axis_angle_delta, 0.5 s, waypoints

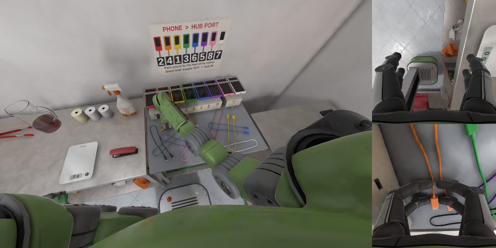R 567 20 -1, 0 0 -100, -100 2 0, 5, tips 18 -9 131, 18 12 130, -18 16 130, -18 -15 131. L 172 556 89, 0 0 -100, 100 -3 0, 126, tips 18 74 147, 18 -74 147, -18 -74 147, -18 74 147. Base. Camera 99 -12 740, 52 -11 -85, -20 -98 0

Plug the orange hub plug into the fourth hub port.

right position: 0.0 -0.1 -0.3; rotation: 0.45 -0.70 0.56 0.1; gripper: 0.0; thumb: 0.0 0.7 0.0; index: 0.0 0.2 0.1; middle: 0.0 0.1 0.0; ring: 0.0 0.0 -0.1
left position: 0.0 0.0 0.0
base: 0.0 0.0 0.0
